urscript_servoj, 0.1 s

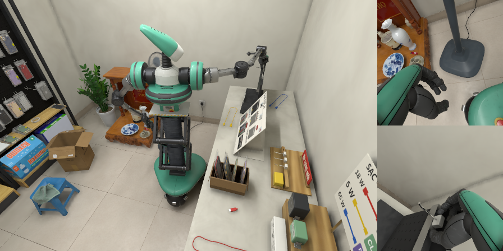R joints 97 79 -82 52 81 -59 -18, 483 -735 1116, -4 -24 -97, 97 -24 2, 21, tips 15 21 125, 16 72 126, 6 43 71, -10 41 65, -21 39 59. L joints 3 52 -65 82 -4 -23 95, 225 275 557, -24 -23 -94, -94 -18 28, 17, tips 15 -31 124, 24 -62 125, 6 -62 125, -10 -40 66, -21 -39 60. Torso joints 323. Base. Camera -1217 -309 1828, 77 12 -63, 11 -99 -5
servoj([1.6906, 1.3720, -1.4350, 0.9011, 1.4060, -1.0316, -0.3117]) # right
rq_move(199) # right
set_thumb([0.015, 0.021, 0.125]) # right
set_index([0.016, 0.072, 0.126]) # right
set_middle([0.006, 0.043, 0.071]) # right
set_ring([-0.010, 0.041, 0.065]) # right
set_little([-0.021, 0.039, 0.059]) # right
servoj([0.0473, 0.9080, -1.1406, 1.4303, -0.0686, -0.3952, 1.6549]) # left
rq_move(210) # left
set_thumb([0.015, -0.031, 0.124]) # left
set_index([0.024, -0.062, 0.125]) # left
set_middle([0.006, -0.062, 0.125]) # left
set_ring([-0.010, -0.040, 0.066]) # left
set_little([-0.021, -0.039, 0.060]) # left
set_torso([0.323])
set_base([0.000, 0.000, 0.0000])

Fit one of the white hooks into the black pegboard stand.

servoj([1.7283, 1.3765, -1.4120, 0.9480, 1.3620, -1.0831, -0.2894]) # right
rq_move(193) # right
set_thumb([0.015, 0.019, 0.124]) # right
set_index([0.015, 0.071, 0.126]) # right
set_middle([0.006, 0.043, 0.072]) # right
set_ring([-0.010, 0.040, 0.066]) # right
servoj([0.0469, 0.9082, -1.1402, 1.4296, -0.0691, -0.3937, 1.6554]) # left
rq_move(209) # left
set_ring([-0.010, -0.041, 0.066]) # left
set_base([0.000, 0.000, 0.0001])
